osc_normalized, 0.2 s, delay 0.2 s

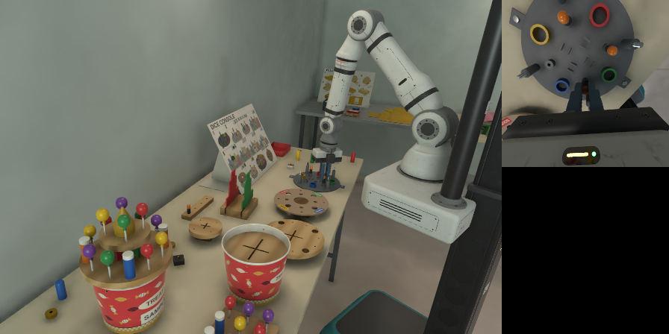R 430 18 46, 0 0 -100, -50 -86 0, 11. Base. Camera -346 1158 642, 67 -63 -39, -67 -74 4

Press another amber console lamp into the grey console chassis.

[0.000, 0.000, 0.000, 0.000, 0.000, 0.000, 0.53, 0.000, 0.000, 0.000]
